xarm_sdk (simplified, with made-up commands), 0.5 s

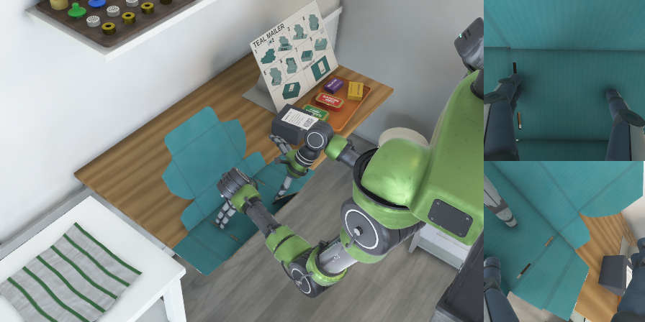R 582 -127 968, 75 0 -66, 54 -59 61, 126, tips 0 -100 129, 12 102 129, -12 100 130. L 594 40 897, 25 0 -97, -8 -100 -2, 126, tips 0 75 145, 12 -72 147, -12 -74 146. Base. Camera -121 861 2221, 45 -54 -71, -76 -65 0
right.set_servo_cartesian([581.8, -127.3, 968.4, 137.5, -25.8, 64.2])
right.set_gripper_position(850)
right.move_thumb(0.0, -100.5, 128.6)
right.move_index(11.5, 101.5, 129.1)
right.move_middle(-11.5, 99.8, 130.3)
left.set_servo_cartesian([594.0, 40.3, 897.5, -178.6, -14.2, -5.0])
left.set_gripper_position(850)
left.move_thumb(0.0, 75.4, 144.9)
left.move_index(11.5, -72.4, 147.1)
left.move_middle(-11.5, -74.3, 145.9)
base.move(0.0, 0.0, 0.0)

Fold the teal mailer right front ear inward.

right.set_servo_cartesian([573.5, -119.9, 961.9, 137.8, -25.9, 65.2])
right.move_thumb(0.0, -106.4, 123.0)
right.move_index(11.5, 103.3, 127.6)
right.move_middle(-11.5, 102.5, 127.9)
left.set_servo_cartesian([593.5, 41.3, 888.4, -178.3, -14.1, -4.8])
left.move_thumb(0.0, 74.0, 145.8)
left.move_index(11.5, -72.5, 147.3)
left.move_middle(-11.5, -72.4, 146.9)
